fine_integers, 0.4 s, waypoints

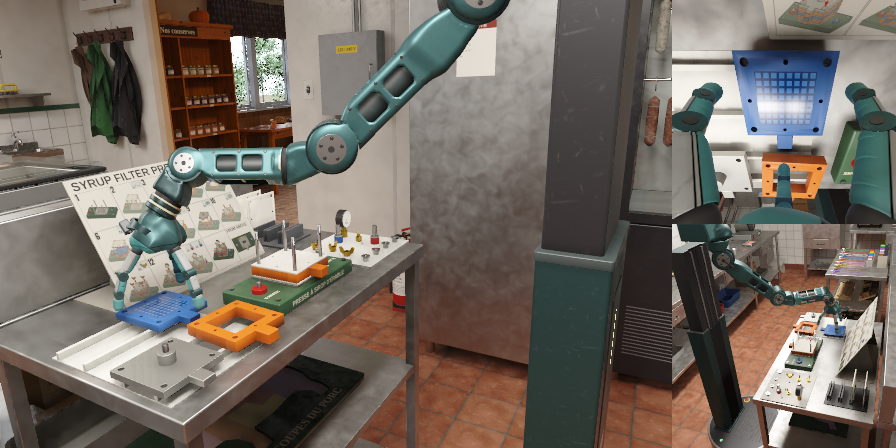R 547 325 57, 0 0 -100, -47 -88 -1, 148, tips 0 -84 152, 73 42 152, -73 42 153. Base. Camera -231 902 435, 53 -80 -27, -84 -54 -4
54680,32535,5660,-30413,7646,-38,14780,0,-8427,15231,7311,4221,15235,-7316,4224,15262,0,0,0

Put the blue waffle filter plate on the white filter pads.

54512,32403,2358,-30419,7737,12,14780,0,-8381,15214,7324,4203,15209,-7256,4174,15248,1,0,0
